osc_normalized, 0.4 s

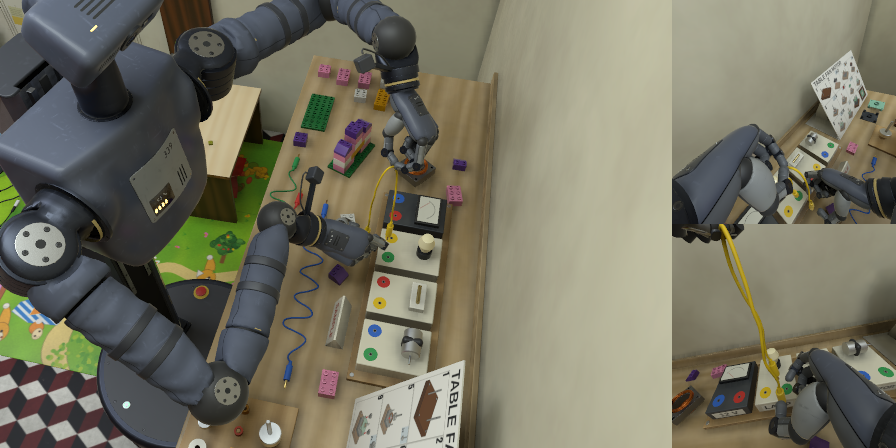R 428 177 124, 12 71 -69, 99 -16 1, 17, tips 17 24 106, 17 70 107, 6 44 74, -10 40 66, -22 39 60. L 459 198 310, -13 -40 -91, -95 30 0, 0, tips 17 -40 107, 19 -51 108, 7 -45 63, -10 -43 56, -22 -42 51. Base. Camera 620 -492 1104, -21 55 -81, 91 41 4

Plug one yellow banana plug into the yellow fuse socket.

[0.006, 0.055, -0.053, 0.000, 0.000, 0.000, 0.63, 0.000, 0.000, 0.000, 0.000, 0.000, 0.000, 0.000, 0.000, 0.000, 0.000, 0.000, 0.000, 0.000, 0.000, 0.000, -0.001, -0.003, 0.001, 0.000, 0.000, 0.000, 0.99, 0.000, 0.000, 0.000, 0.000, 0.000, 0.000, 0.000, 0.000, 0.000, 0.000, 0.000, 0.000, 0.000, 0.000, 0.000, 0.000, 0.000, 0.000]
